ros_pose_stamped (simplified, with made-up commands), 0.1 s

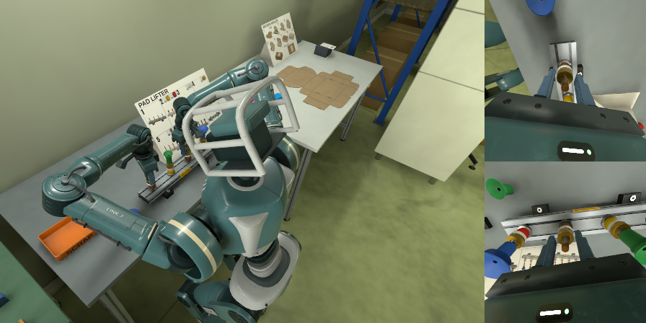R 417 -160 937, 0 0 -100, -11 99 0, 37. L 416 41 936, 0 0 -100, 95 -32 0, 37. Base. Camera -217 431 1734, 37 -60 -71, -81 -58 7
right_pose: {position: {x: 0.4169, y: -0.1596, z: 0.9375}, orientation: {x: -0.055, y: 0.998, z: -0.002, w: 0.000}}
right_gripper: {position: 0.0369}
left_pose: {position: {x: 0.4164, y: 0.0414, z: 0.9362}, orientation: {x: 0.814, y: 0.581, z: 0.000, w: 0.000}}
left_gripper: {position: 0.0369}
base: {forward: 0.0000, left: 0.0000, turn_left: 0.000}

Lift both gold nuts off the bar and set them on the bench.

right_pose: {position: {x: 0.4169, y: -0.1596, z: 0.9375}, orientation: {x: -0.029, y: 1.000, z: -0.002, w: 0.000}}
left_pose: {position: {x: 0.4164, y: 0.0414, z: 0.9361}, orientation: {x: 0.845, y: 0.534, z: 0.000, w: 0.000}}
base: {forward: -0.0001, left: 0.0000, turn_left: 0.000}
